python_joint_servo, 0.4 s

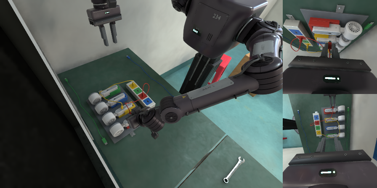R joints 133 14 -132 62 -75 60 43, 596 -135 403, 0 23 -97, 100 0 0, 29. L joints 96 24 -130 64 -18 45 -113, 628 64 117, 0 -65 -76, 100 0 0, 11. Torso joints 749. Base. Camera 834 342 734, -42 -45 -79, -79 61 7
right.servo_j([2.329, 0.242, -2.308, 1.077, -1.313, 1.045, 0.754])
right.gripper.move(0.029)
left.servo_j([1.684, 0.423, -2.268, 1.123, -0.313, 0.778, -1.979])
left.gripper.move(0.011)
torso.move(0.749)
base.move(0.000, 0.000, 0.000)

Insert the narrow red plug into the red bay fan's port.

left.servo_j([1.635, 0.414, -2.267, 1.092, -0.288, 0.775, -1.991])
left.gripper.move(0.000)
